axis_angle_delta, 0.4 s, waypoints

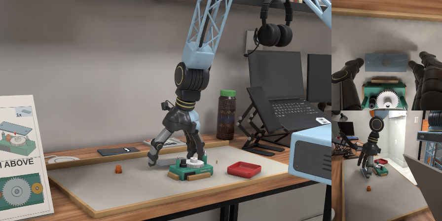R 711 -35 51, 28 -8 -96, -19 -98 3, 124, tips 0 -76 176, 30 95 176, 0 72 180, -30 95 176. Base. Camera -203 962 422, 68 -71 -16, -72 -70 5

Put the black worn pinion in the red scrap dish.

position: 0.0 0.1 1.4; rotation: -0.10 0.23 -0.97 0.5; gripper: 13.1; thumb: 0.0 -0.2 0.0; index: 0.0 2.0 -1.1; middle: 0.0 0.5 -0.1; ring: 0.0 2.0 -1.1
base: 0.0 0.0 0.0
